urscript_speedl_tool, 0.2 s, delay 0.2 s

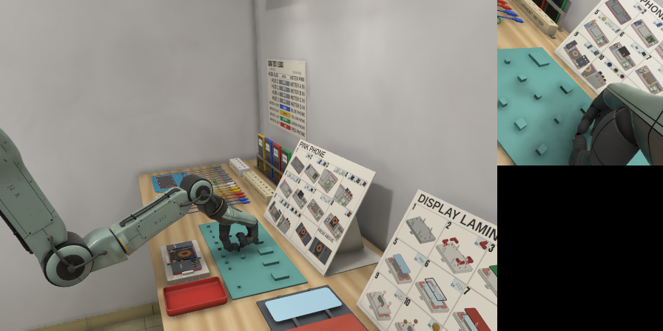R -57 590 1080, 3 100 2, 84 -3 54, 0, tips 22 44 129, 24 69 131, 8 53 90, -13 48 79. Camera 603, -2 29 96, 100 5 0

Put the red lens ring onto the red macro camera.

speedl(in_tool([0.000, 0.001, -0.009, 0.00, 0.00, 0.00]), a=5)
rq_move(255)
set_thumb([0.000, 0.005, -0.002])
set_index([0.000, 0.000, 0.000])
set_middle([0.000, -0.003, -0.010])
set_ring([0.000, 0.000, -0.018])
